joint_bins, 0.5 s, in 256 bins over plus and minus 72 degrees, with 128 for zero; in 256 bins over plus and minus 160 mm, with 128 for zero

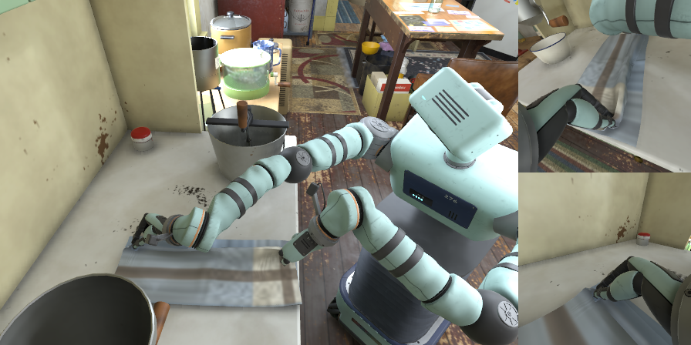R joints 121 36 -111 23 92 -92 166, 838 -383 20, 64 -28 -71, -29 -95 12, 0, tips 13 34 106, 14 45 106, 5 38 54. L joints 111 25 -51 84 93 -105 122, 598 -140 18, -15 -43 -89, -98 -2 18, 0, tips 11 -33 106, 14 -43 106, 5 -38 54. Torso joints 53. Camera 928 146 625, -50 -57 -65, -76 65 1

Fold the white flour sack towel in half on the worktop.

129 130 128 131 129 126 129 0 127 114 130 126 144 131 128 128 132 133 127 117 138 119 117 158 14 128 147 131 126 108 132 128 128 134 128
